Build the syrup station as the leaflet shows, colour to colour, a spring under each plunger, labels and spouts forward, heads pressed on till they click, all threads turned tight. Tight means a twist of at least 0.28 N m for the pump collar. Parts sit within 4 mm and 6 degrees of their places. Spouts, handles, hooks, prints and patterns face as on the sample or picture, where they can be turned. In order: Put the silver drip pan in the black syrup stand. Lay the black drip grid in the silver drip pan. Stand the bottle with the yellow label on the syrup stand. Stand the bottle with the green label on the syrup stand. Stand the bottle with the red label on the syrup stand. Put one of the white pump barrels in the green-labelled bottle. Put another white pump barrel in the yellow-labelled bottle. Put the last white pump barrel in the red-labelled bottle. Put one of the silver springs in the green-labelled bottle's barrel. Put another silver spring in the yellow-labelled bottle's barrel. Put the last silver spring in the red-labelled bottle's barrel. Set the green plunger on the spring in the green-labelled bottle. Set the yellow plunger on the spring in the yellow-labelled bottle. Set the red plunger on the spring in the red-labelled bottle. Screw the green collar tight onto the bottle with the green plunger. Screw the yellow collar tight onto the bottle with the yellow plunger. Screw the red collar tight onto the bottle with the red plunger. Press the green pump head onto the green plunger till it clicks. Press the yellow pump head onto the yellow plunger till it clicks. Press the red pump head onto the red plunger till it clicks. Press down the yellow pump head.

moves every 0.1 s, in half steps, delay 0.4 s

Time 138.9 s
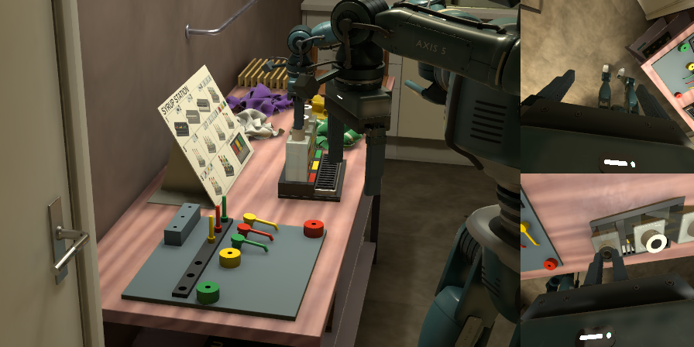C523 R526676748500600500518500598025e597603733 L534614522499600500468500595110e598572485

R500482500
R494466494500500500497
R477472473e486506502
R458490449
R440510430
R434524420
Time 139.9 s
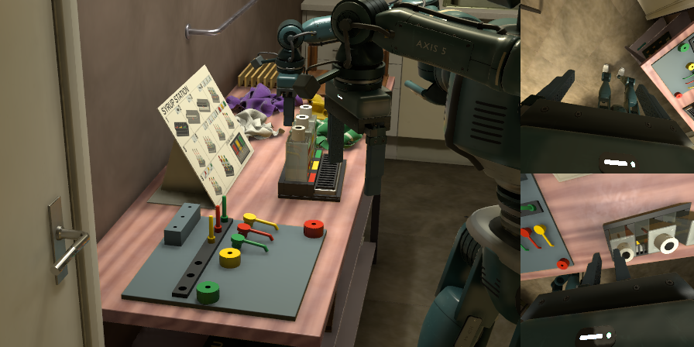C523 R516673737500600500517500598022e587603734 L534614522499600500468500595110e598572485

R432542420
R434542422
R436544424
R440544428
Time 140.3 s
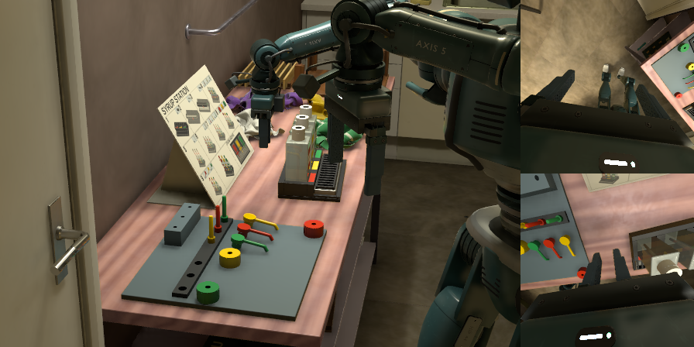C523 R501681719500600500517500598022e569606731 L534614522499600500468500595110e598572485

R456538445
R473528467
R486514486
hold
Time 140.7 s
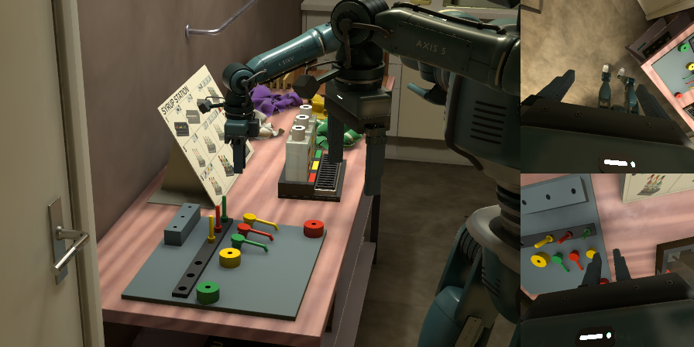C523 R487690702500600500518500598022e551611723 L534614522499600500468500595110e598572485

hold
hold
R500500500
R500508500
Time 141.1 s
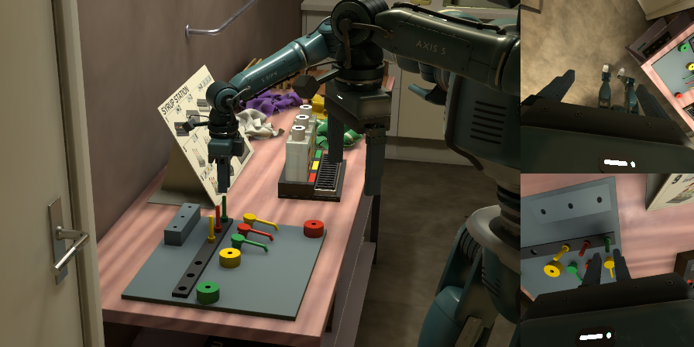C523 R481695696500600500518500598022e546613720 L534614522499600500468500595110e598572485

R500520502
R500532502
R498540500
R500540500
R500534500
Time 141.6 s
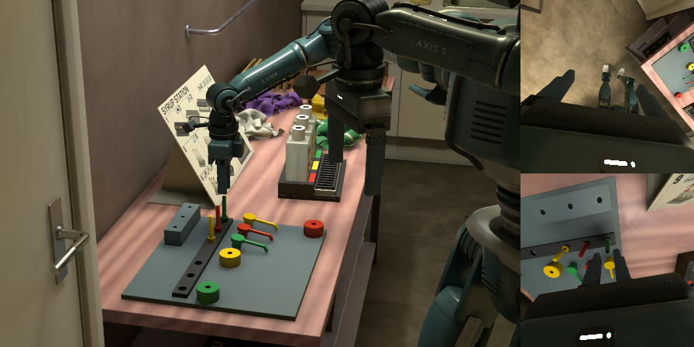C523 R481697696500600500518500598022e546613720 L534614522499600500468500595110e598572485

R500522500
R500510500
hold
hold
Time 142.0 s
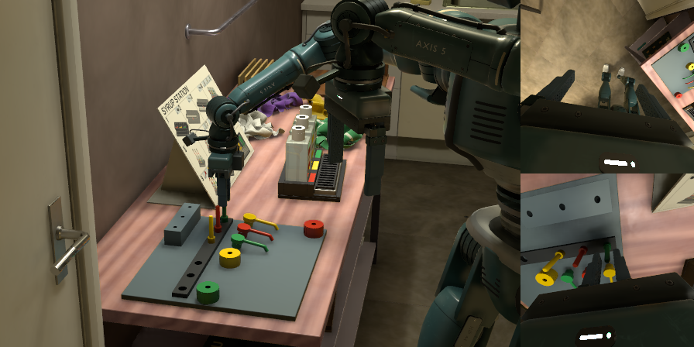C523 R481705696500600500517500598022e544616718 L534614522499600500468500595110e598572485

R502500500500500500486
hold
R500500500
hold
R500500500500500500497
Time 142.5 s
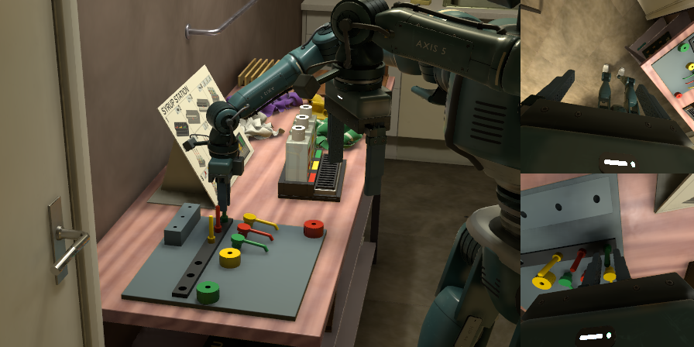C523 R481706696500600500517500598022e543616718 L534614522499600500468500595110e598572485

hold
hold
R500482500
R500464506
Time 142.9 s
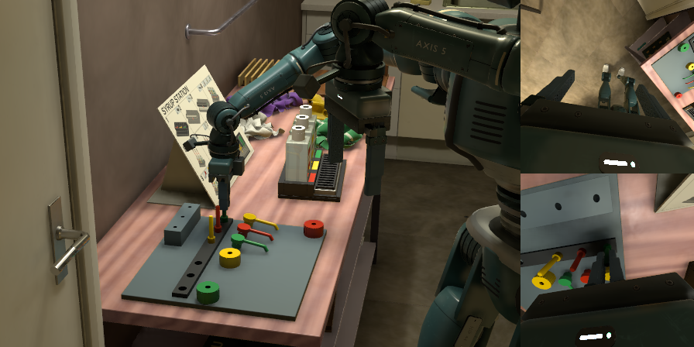C523 R481706696500600500517500598008e543616718 L534614522499600500468500595110e598572485

R501452528
R506450552
R512452576
R515454590
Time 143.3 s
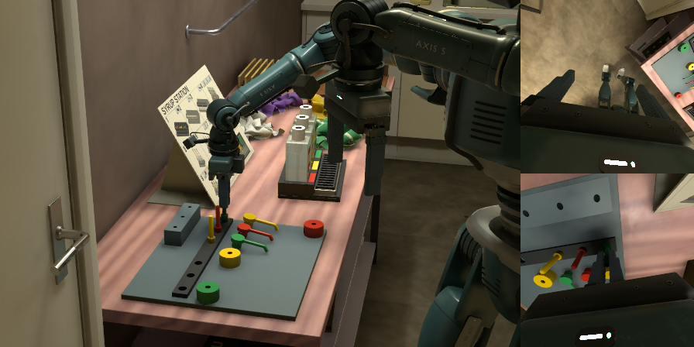C523 R481703697500600500518500598008e545615719 L534614522499600500468500595110e598572485

R519456597
R525460595
R529462595
R531462595
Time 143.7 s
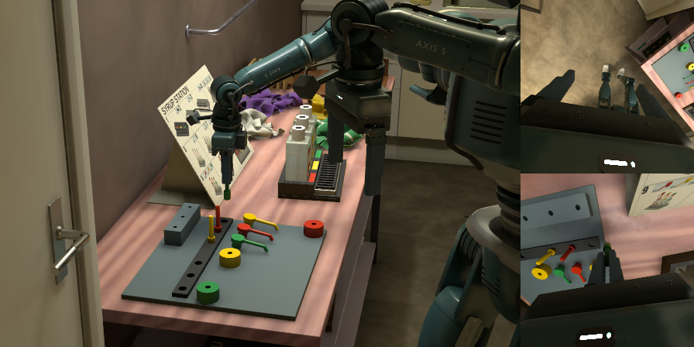C523 R484692712500600500518500598008e552611724 L534614522499600500468500595110e598572485

R535462593e538492515
R539462593e538494513
R545464591e538498513 Le500502500
R547464587
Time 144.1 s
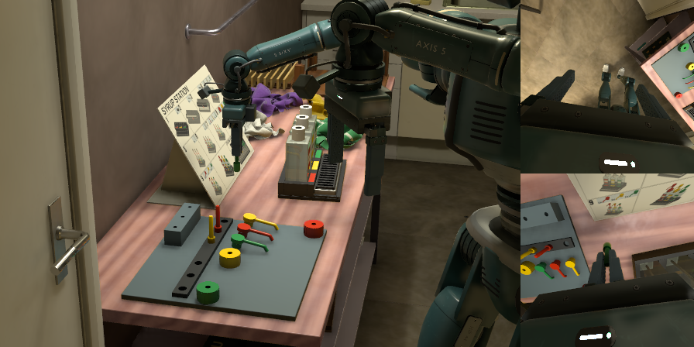C523 R490684732500600500517500598008e561607728 L534614522499600500468500595110e598572485

R551466586
R556468584
R562466582
R562466580
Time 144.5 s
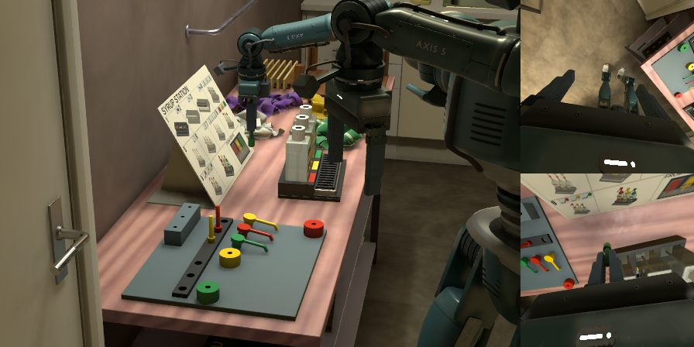C523 R499676752499600499517501598008e570606731 L534613522499600500468500595110e598573485

R566468578
R570470574e526500505
R572472570e524500503
R570476564e518500503
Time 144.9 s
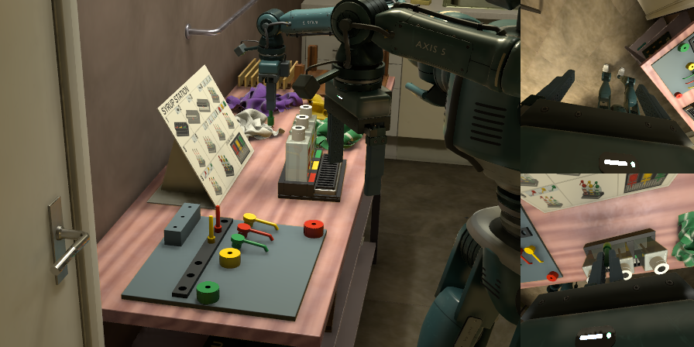C523 R512668770499600499517501598008e576605733 L534614522499600500468500595110e598573485

R557484550
R537494533
R518500515
R506502504
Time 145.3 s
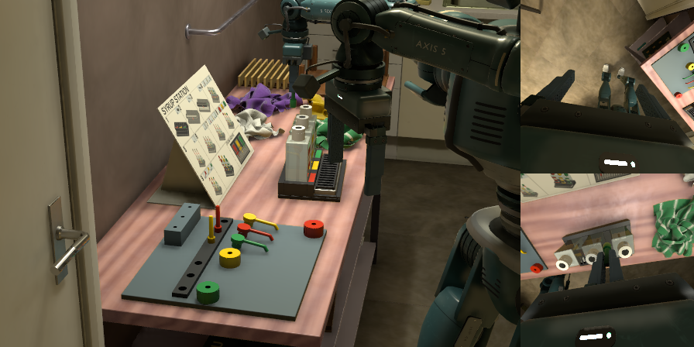C523 R528662785499600499517501598008e581605733 L534614522499600500468500595110e598573485

hold
hold
R498506500
R498514500
